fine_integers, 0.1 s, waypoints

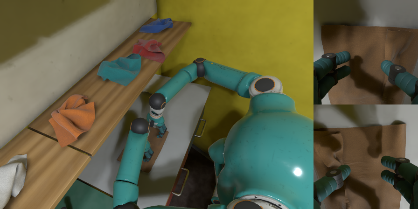R 482 -102 869, 15 1 -99, -99 0 -15, 43, tips 0 -31 146, 12 30 147, -12 30 147. L 486 44 870, 16 -1 -99, 99 0 16, 43, tips 0 30 145, 12 -30 146, -12 -29 147. Base. Camera 173 393 1659, 34 -61 -71, -91 -42 -7
48216,-10182,86871,-21362,21363,-1516,4322,0,-3069,14578,1151,2953,14656,-1151,2973,14690,48564,4364,87026,21331,21402,1634,4287,0,3044,14529,1152,-2957,14645,-1151,-2947,14651,0,0,0

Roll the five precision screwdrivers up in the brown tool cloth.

47188,-10455,86550,-21626,21620,-1055,4330,0,-3108,14569,1151,2917,14648,-1151,2990,14683,47573,4626,86697,21642,21715,1172,4269,0,3048,14514,1152,-2999,14637,-1152,-2915,14640,60,15,2
